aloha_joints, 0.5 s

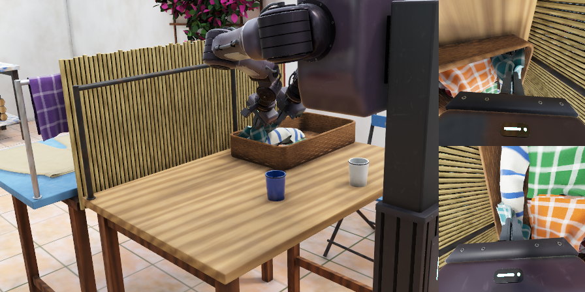R joints 92 65 -121 101 -27 -26 26, 588 -334 124, 62 -3 -78, -78 0 -62, 3. L joints 81 -14 -110 58 -38 -27 60, 588 -226 131, 59 -32 -74, 78 0 63, 3. Torso joints 795. Camera -588 998 583, 72 -63 -29, -67 -74 -5
[1.418, -0.242, -1.919, 1.020, -0.661, -0.476, 1.046, 0.03, 1.613, 1.129, -2.120, 1.769, -0.478, -0.461, 0.459, 0.03, 0.795]

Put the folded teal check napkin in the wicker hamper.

[1.382, -0.259, -1.866, 0.998, -0.746, -0.399, 1.071, 0.04, 1.656, 1.141, -2.161, 1.775, -0.598, -0.373, 0.503, 0.00, 0.793]
